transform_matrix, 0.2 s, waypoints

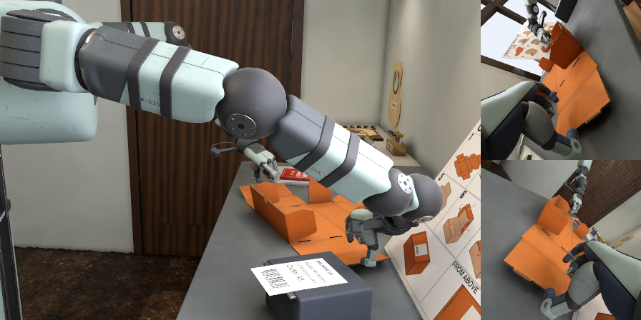R 570 -224 24, -5 23 -97, 8 97 23, 33, tips 12 7 92, 13 69 91, 5 37 62, -8 34 56. L 545 202 23, 29 -15 -95, -26 94 -23, 34, tips 12 -7 92, 13 -69 92, 5 -36 62, -8 -34 55. Base. Camera 166 -906 390, 26 94 -25, 97 -26 1
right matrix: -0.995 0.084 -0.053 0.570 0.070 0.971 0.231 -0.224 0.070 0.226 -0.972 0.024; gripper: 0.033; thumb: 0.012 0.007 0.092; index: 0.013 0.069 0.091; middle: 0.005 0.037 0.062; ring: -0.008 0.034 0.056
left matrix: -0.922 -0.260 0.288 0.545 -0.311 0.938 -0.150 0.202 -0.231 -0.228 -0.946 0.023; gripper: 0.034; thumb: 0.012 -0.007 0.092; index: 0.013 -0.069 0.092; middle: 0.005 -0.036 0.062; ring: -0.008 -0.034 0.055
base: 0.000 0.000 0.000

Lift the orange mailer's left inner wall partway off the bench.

right matrix: -0.994 0.086 -0.062 0.568 0.076 0.986 0.145 -0.209 0.073 0.140 -0.987 0.040; gripper: 0.018; thumb: 0.013 0.013 0.089; middle: 0.005 0.037 0.063
left matrix: -0.928 -0.265 0.262 0.546 -0.294 0.953 -0.078 0.186 -0.229 -0.149 -0.962 0.041; gripper: 0.018; thumb: 0.015 -0.013 0.089; index: 0.013 -0.070 0.091; middle: 0.005 -0.037 0.063
